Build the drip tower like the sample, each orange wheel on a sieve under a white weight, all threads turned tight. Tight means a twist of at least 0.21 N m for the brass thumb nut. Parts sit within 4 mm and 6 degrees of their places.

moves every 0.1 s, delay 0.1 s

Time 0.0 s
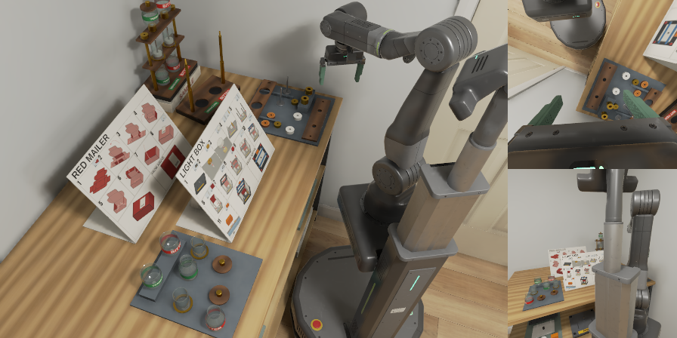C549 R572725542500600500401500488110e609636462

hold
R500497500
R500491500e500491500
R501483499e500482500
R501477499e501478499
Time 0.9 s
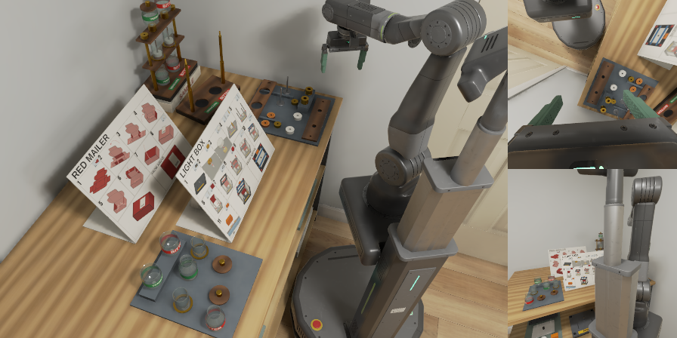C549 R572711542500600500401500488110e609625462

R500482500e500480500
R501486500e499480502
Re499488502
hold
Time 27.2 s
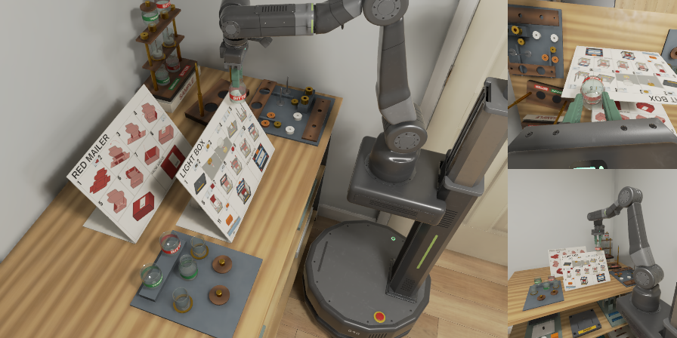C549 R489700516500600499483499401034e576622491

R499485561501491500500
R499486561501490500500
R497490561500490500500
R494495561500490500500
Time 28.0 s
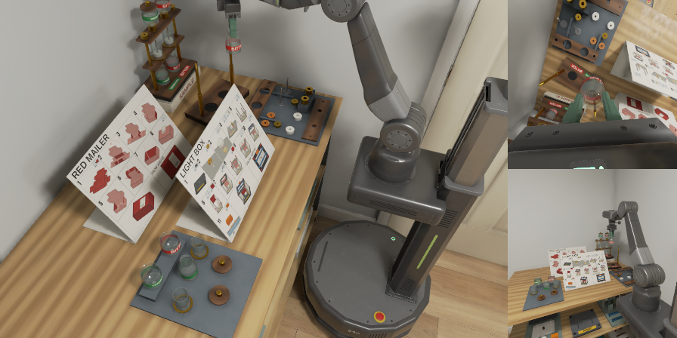C549 R483695570500600499514500401034e558635515

R482540539501492500500
R484548529500492501500
R489551521501494501500
R493550514501497500500
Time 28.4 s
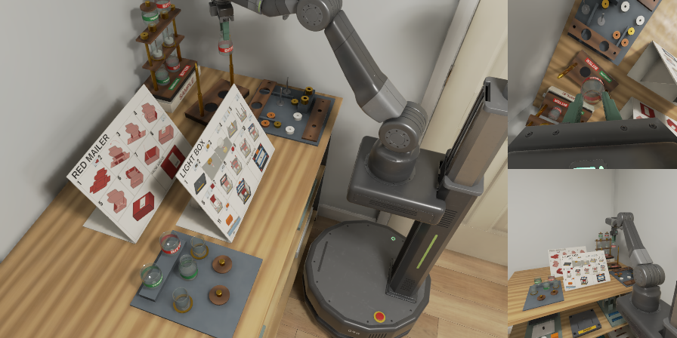C549 R475712588500600499527499404034e545650528

R495549508
R496549506
R497549504
R499548503
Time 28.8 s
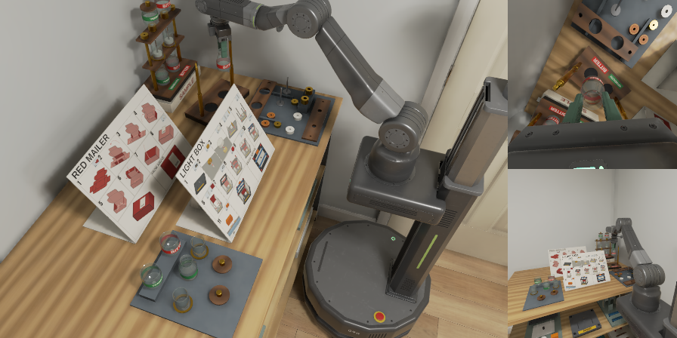C549 R472732593500600500530500405034e540659532

R500545501
R500540500
R500529499
R501519499
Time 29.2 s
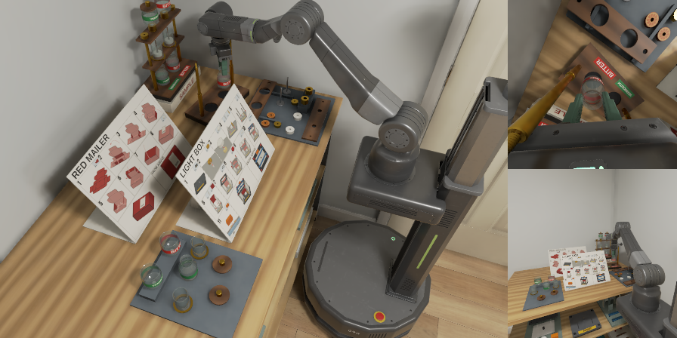C549 R471755595500600500530500404034e536666535

R501508499
hold
hold
hold
hold
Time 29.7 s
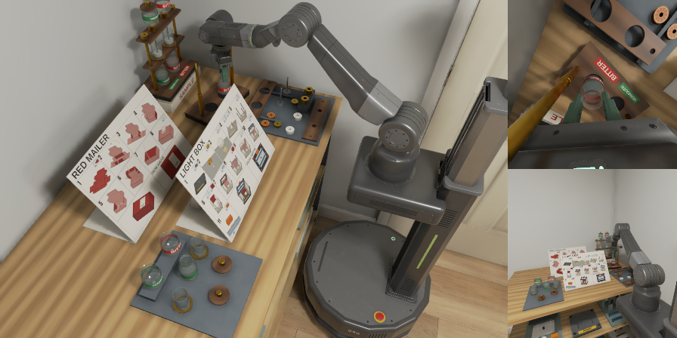C549 R471760595500600500530500404034e535668536

hold
R500499498
R500499497
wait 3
R501500499
R501502499500499501500
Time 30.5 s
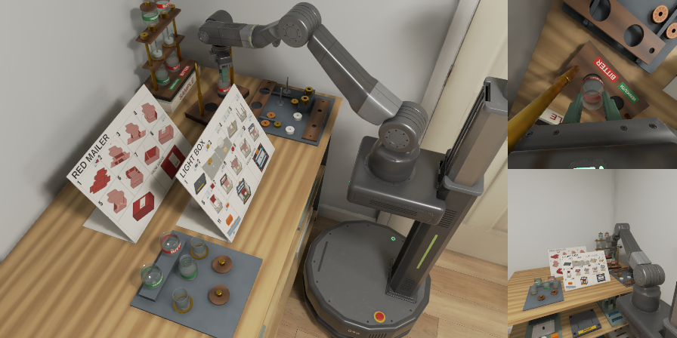C549 R471760594500600500530500404034e535668536

R501504500
R501504500
R501504499
R501504499
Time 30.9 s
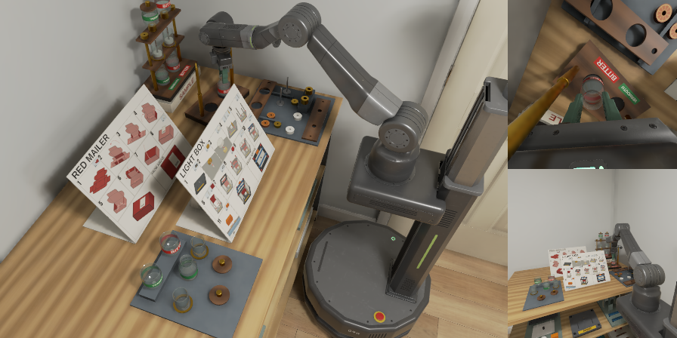C549 R471762595499600500530500405034e535668536

R501505499
R500505499
R500504499
R501502499
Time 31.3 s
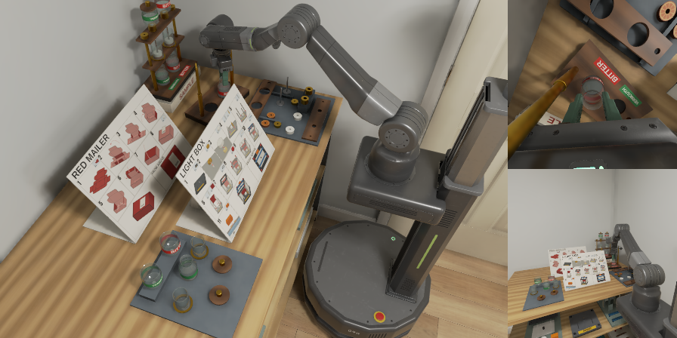C549 R471765595499600500530500405034e534669536

hold
hold
R501500499500500500510
hold
hold
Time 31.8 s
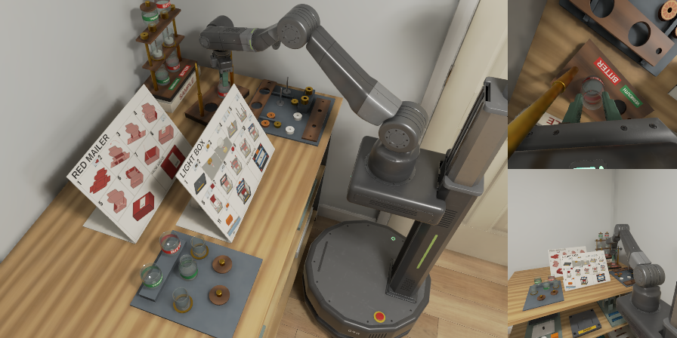C549 R471766595499600500530500405034e534670536

hold
hold
hold
R500491499
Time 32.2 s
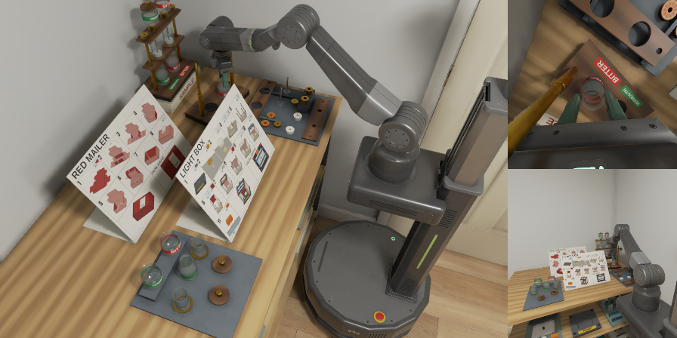C549 R471766595499600500530500405044e534670536

R500482499
R501471499
R502463497
R505453491
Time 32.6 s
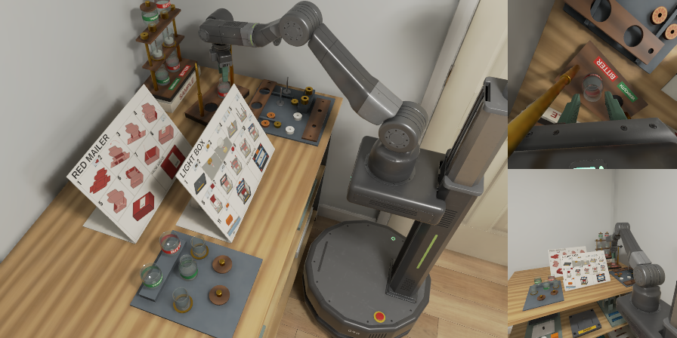C549 R471757594499600500530500405044e536667535

R508446484500499500508
R512446475500494500500
R515451466499489501500
R517458458499487501500
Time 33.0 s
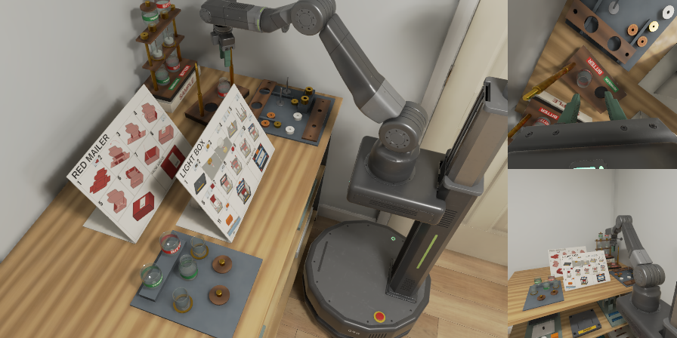C549 R475734586498600500536500407044e543654529

R519464452499487501500
R516471446499488501500
R512478442499488501500
R507485439499487500500
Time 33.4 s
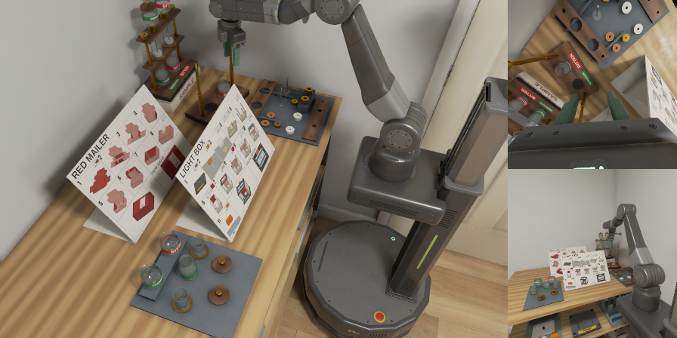C549 R482720564496600498554501416052e555637515

R503489438499486500500
R500493438498486501500
R498496437498487501500
R497498437498487500500
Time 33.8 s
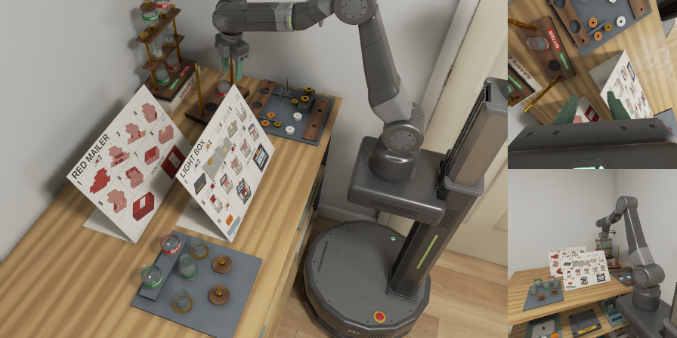C549 R483716537496600496570500429052e564629502

R495500437498488500500
R495500438498488501500
R495500438498487501500
R496500438498487501500
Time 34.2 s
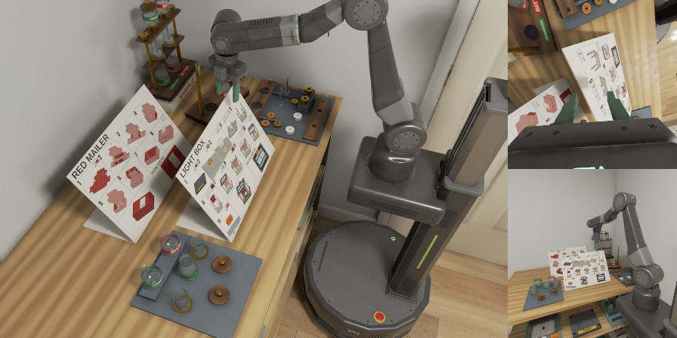C549 R480716509496600493582499443052e567626491

R496500438498488501500
R496499438498488501500
R496499438498488501500
R495500438499488501500
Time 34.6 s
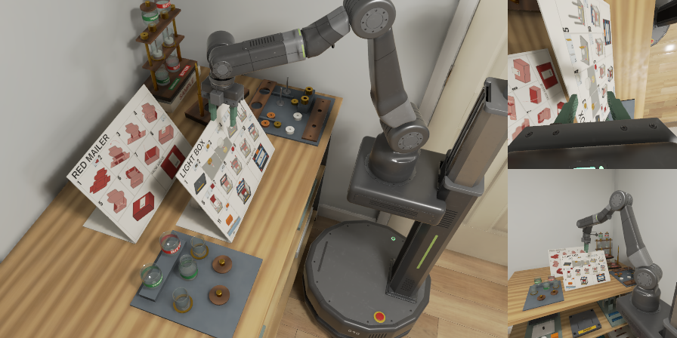C549 R478716481497599490592499460052e567626482

R495500438499488501500
R495501438498487501500
R495502439498487500500
R493503440498487501500
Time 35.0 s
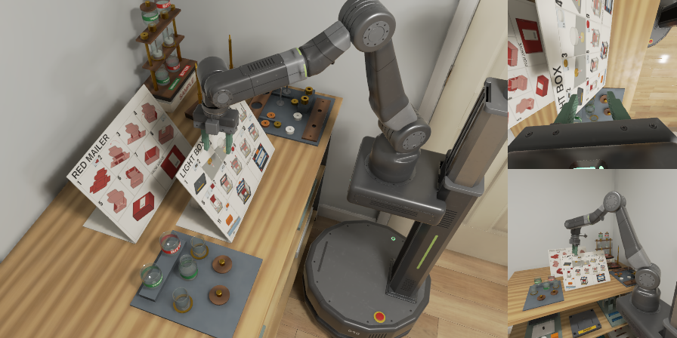C549 R475717454498599489598500479052e565628472

R491506440498486501500
R488511442498487501500
R484516444497488500500
R480522448497488500500
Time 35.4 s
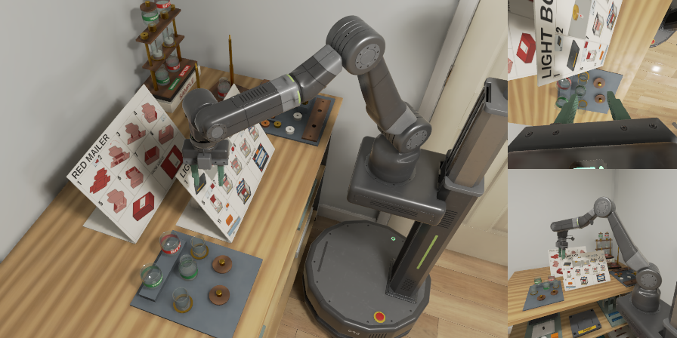C549 R470721427500599486600500499052e558635460

R476528453498487500500
R475535459498487500500
R477540464498488501500
R482543474498491501500
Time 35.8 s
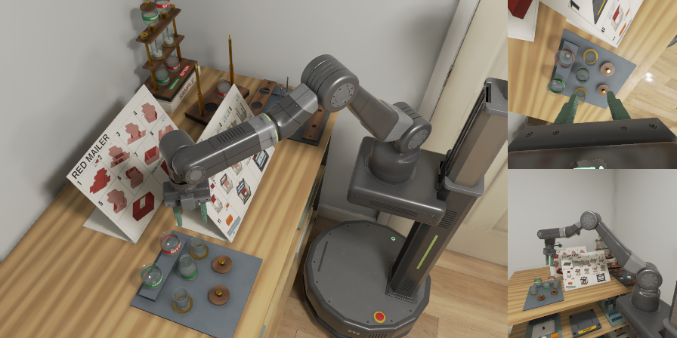C549 R459735406504599484598499518052e544651447

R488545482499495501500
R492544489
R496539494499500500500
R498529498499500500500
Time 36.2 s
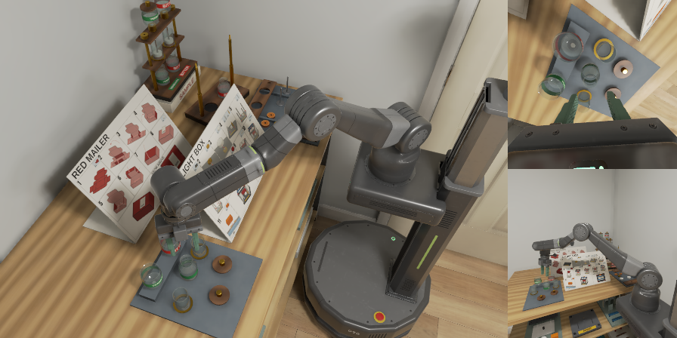C549 R454754398504599484597500525052e535666440

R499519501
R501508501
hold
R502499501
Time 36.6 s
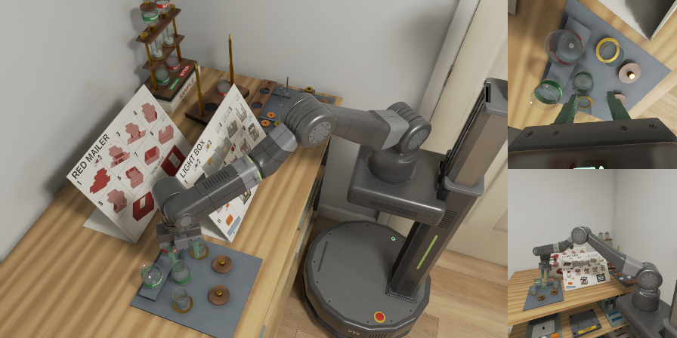C549 R454762398505598483597500525052e533671438

hold
R500499500500500500489
R496496497
R492494494500499500500
R486493489500497500500
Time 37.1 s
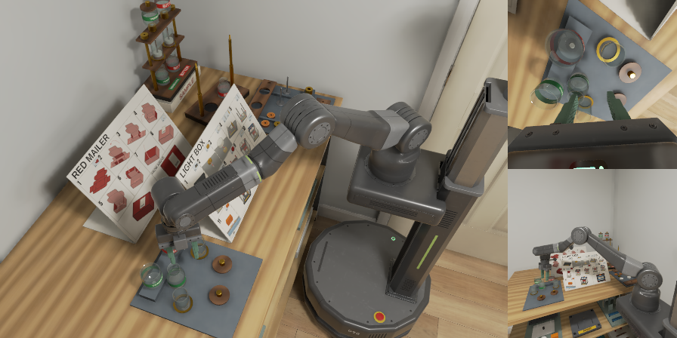C549 R453761397505598483597500525052e532672438

R482494487500497501500
R488502491
R495507496
R500505499
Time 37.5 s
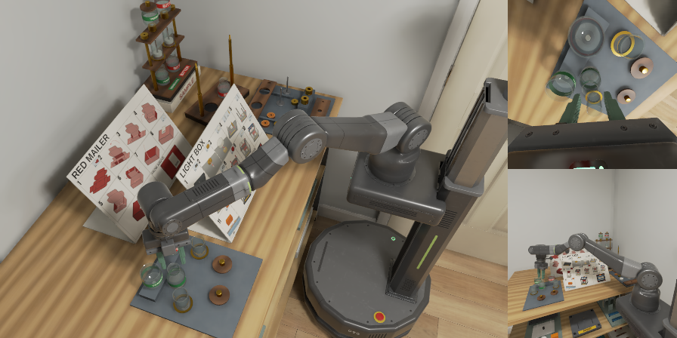C549 R446760393505599484596500529041e528681435

R501501500
hold
hold
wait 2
R502499502
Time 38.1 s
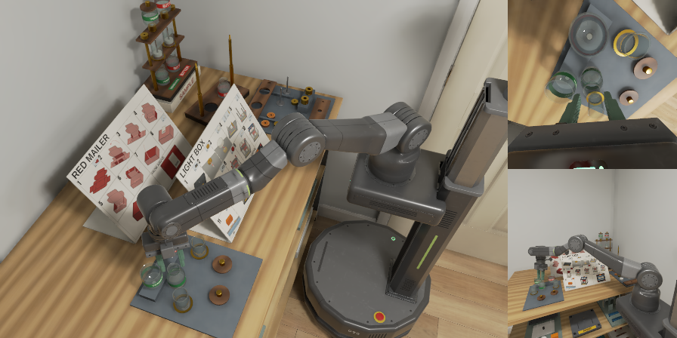C549 R446762392505599484596500528041e528683435

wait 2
R501498501
hold
R501499501
R501503501
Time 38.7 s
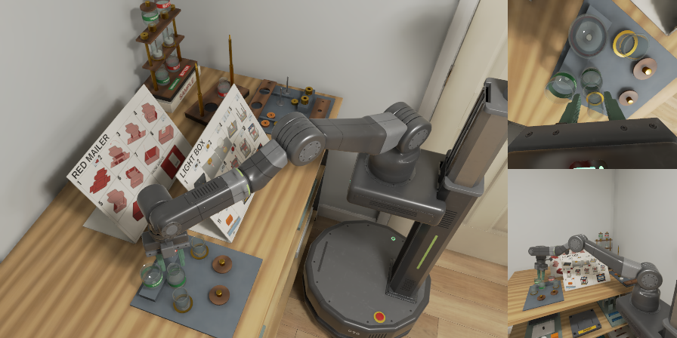C549 R446762393505599484596500528041e528683435

R501507500
R501510500
R502512500
R502511501
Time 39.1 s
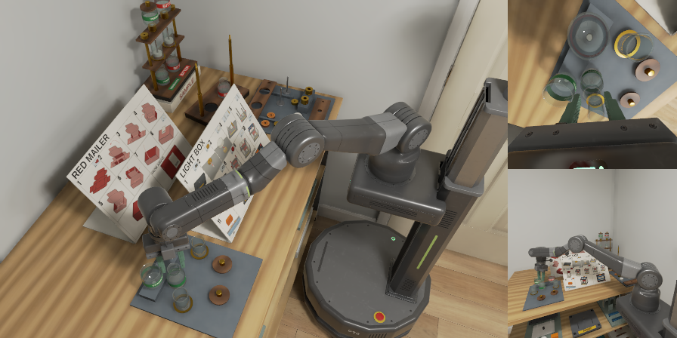C549 R445765392505599483596500528041e527684435

R501507501
R501503501
hold
hold
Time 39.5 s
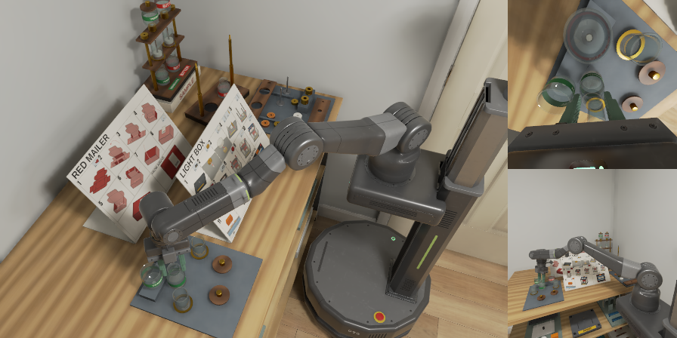C549 R446769392505599483596500528041e527686434

R501499501500500500460
hold
hold
hold
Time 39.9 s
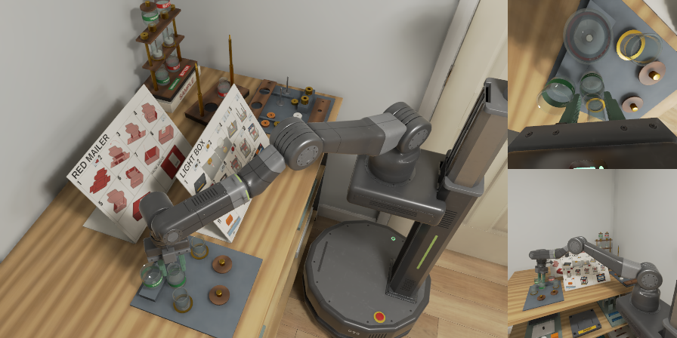C549 R445769393505599484596500528041e527686434

hold
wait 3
R502491500
R502481500
R502468501
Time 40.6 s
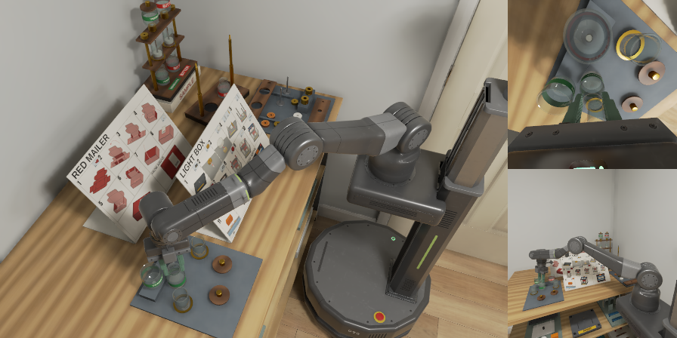C549 R446768393505599484596500528034e527685434

R503458503
R505448507
R508442511
R513441518500505500500
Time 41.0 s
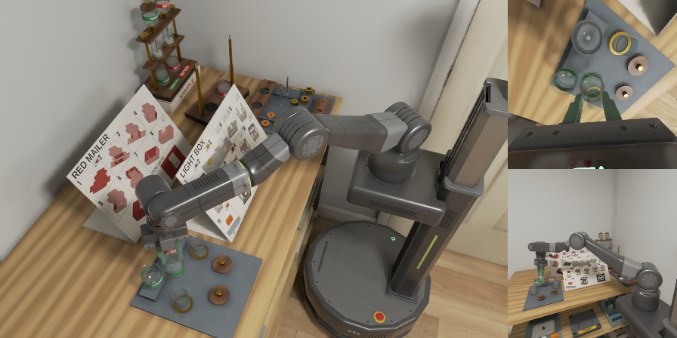C549 R446751394505599484596500528034e530677436

R518445525500510500500
R523451533500512500500
R526458539500513499500
R525464545500513499500
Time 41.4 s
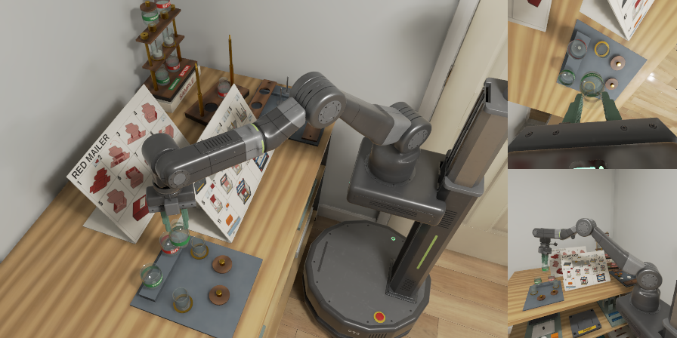C549 R453727404502598483599501516034e540657445

R523469549500513500500
R520472553500514500500
R516474555501515500500
R512476557501515499500
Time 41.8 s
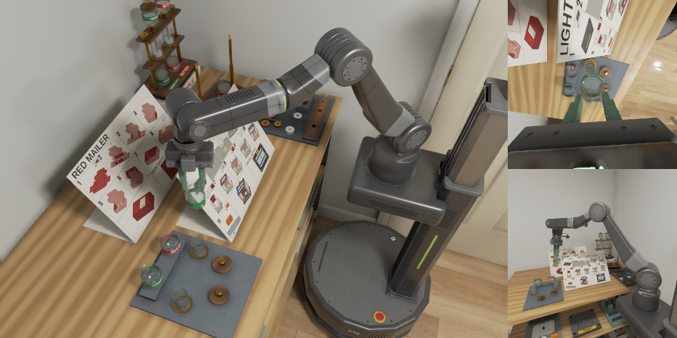C549 R463713425498598482600501495034e553639459

R509478558500515499500
R507480559500514500500
R507480560501514500500
R507480560501514500500
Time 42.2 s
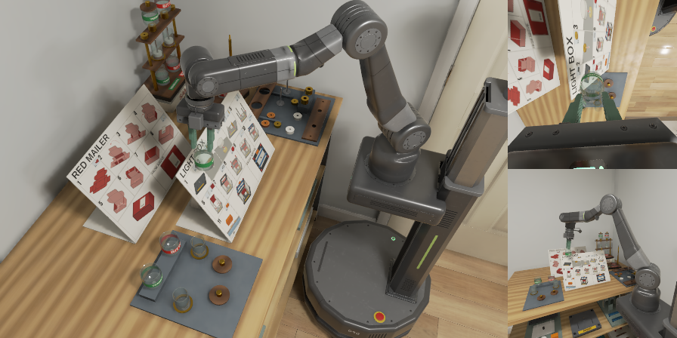C549 R467704451495598483596500473034e561630471

R506481560500514500500
R505481560500514500500
R506481560501514500500
R506481560501514500500
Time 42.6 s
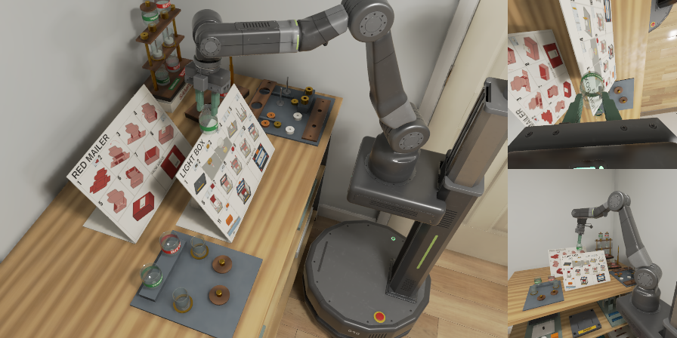C549 R469696477492598484588500452034e566627481

R506481560500514500500
R506481560500513500500
R506481560501513500500
R505482560501514500500
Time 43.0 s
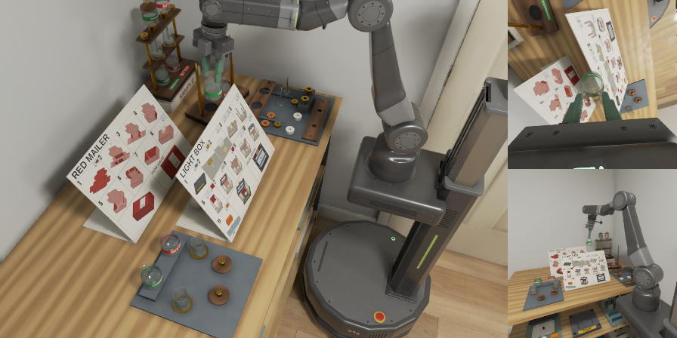C549 R471688504489598486576500435034e568626490

R505484560500515500500
R503488561500516500500
R499492561501517500500
R494501561501516500500
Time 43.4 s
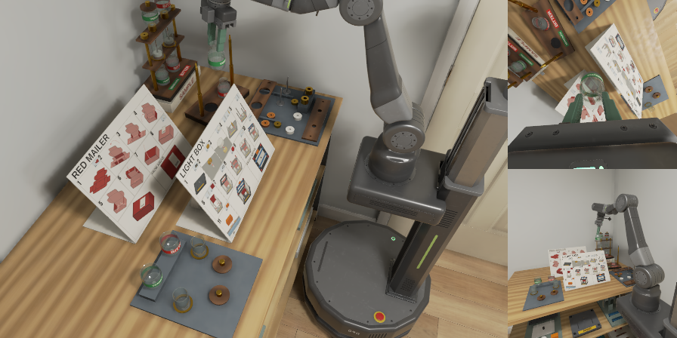C549 R473681531486598489559500419034e565628499

R490510559500514500500
R485520554500514501500
R482530547501514501500
R483542536501512500500
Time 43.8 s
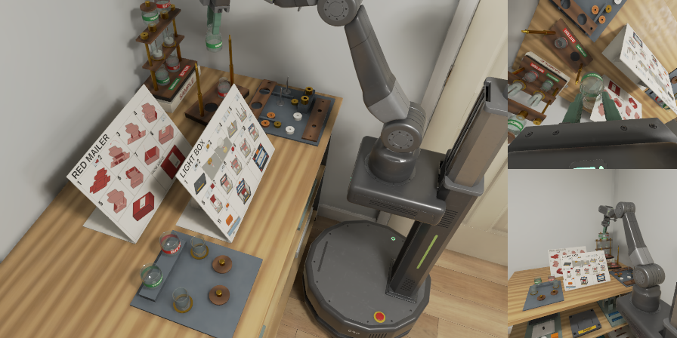C549 R468685557484598493539499408034e555636511

R486550527500510500500
R490553519500508501500
R493552513501506501500
R495550508501503500500
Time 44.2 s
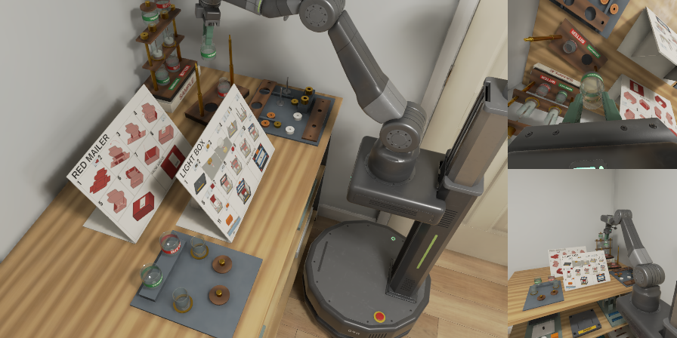C549 R461706571483598495524499403034e547645519

R497549505
R498549504
R499548503
R500548502
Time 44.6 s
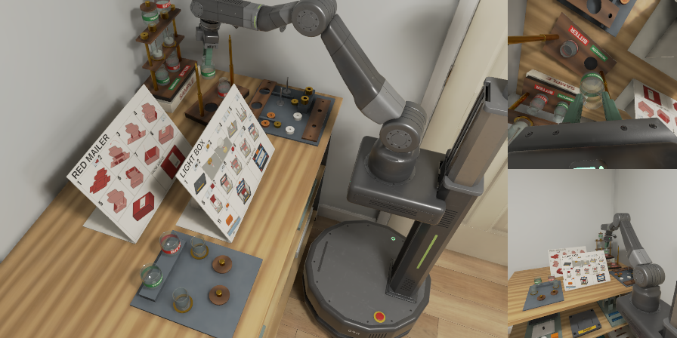C549 R459726574483599496521500402034e542651522

R500548501
R500545501
R500540500
R501530499
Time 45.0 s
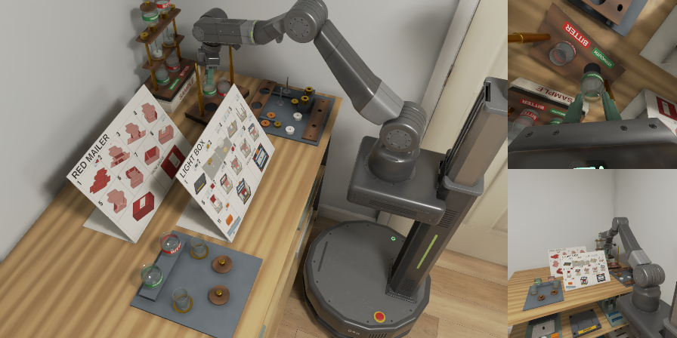C549 R459750576483599496521500402034e537658525

R501518499
R501508499
hold
hold
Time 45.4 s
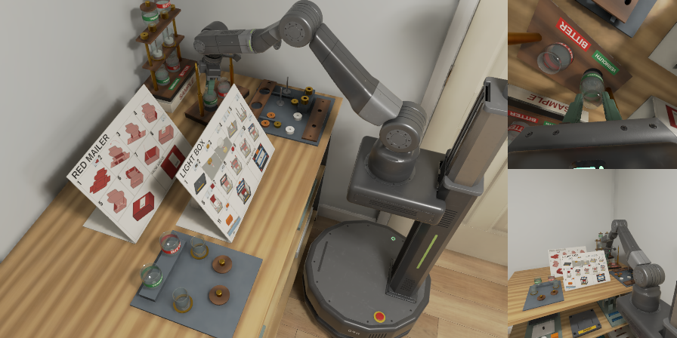C549 R459760576483599496521500402034e535661526

hold
hold
R501499499
R501499498
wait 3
R501500499
R501502499
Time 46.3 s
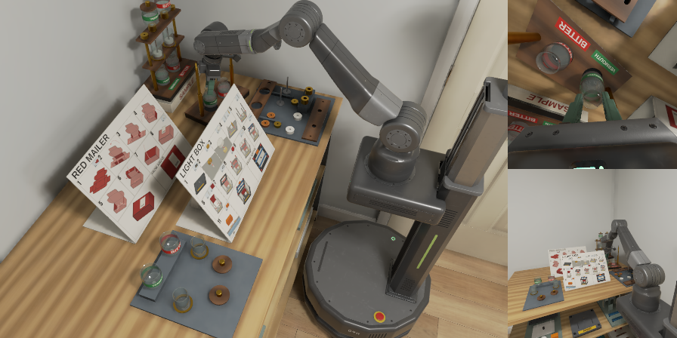C549 R459760575483599496521500402034e535661526

R501504499
R501505499
R501505499
R501505499
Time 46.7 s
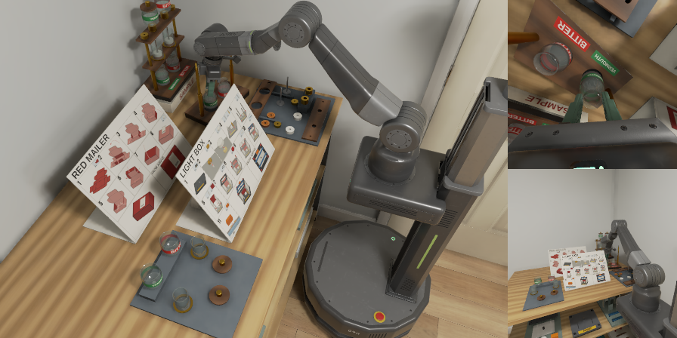C549 R459762575483599496521500402034e534662526

R501504499
R501504499
R501505499
R501504499
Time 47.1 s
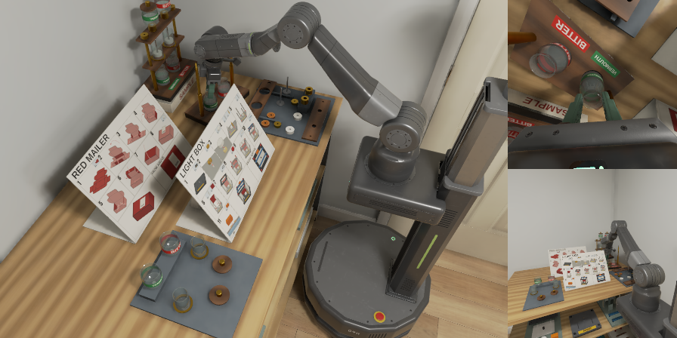C549 R459764575483599497521500402034e533663526

hold
hold
R501499500500500500510
hold
hold
